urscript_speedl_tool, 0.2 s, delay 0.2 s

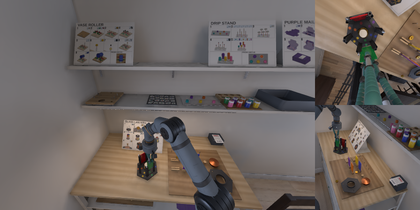R -53 739 502, 0 100 -1, 38 1 92, 9. Base. Camera 917, 0 47 88, 100 0 0

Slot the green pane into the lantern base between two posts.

speedl(in_tool([0.000, -0.001, 0.092, -0.01, -0.01, 0.00]), a=5)
rq_move(255)
set_base([0.000, 0.000, 0.00])
